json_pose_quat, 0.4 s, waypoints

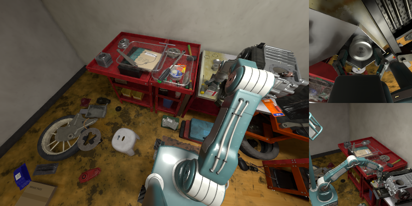R 649 -92 851, 7 -7 -100, -75 -66 0, 59. Base. Head 18 58. Camera 8 176 1468, 50 16 -85, 31 -95 0
{"arm": {"position": [0.649, -0.092, 0.851], "rotation": [0.017, 0.910, -0.412, 0.044], "gripper": 0.059}, "base": [0.000, 0.000, 0.000], "head": [0.316, 1.012]}

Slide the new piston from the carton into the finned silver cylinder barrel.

{"arm": {"position": [0.647, -0.092, 0.843], "rotation": [0.017, 0.910, -0.412, 0.042]}, "head": [0.315, 1.006]}
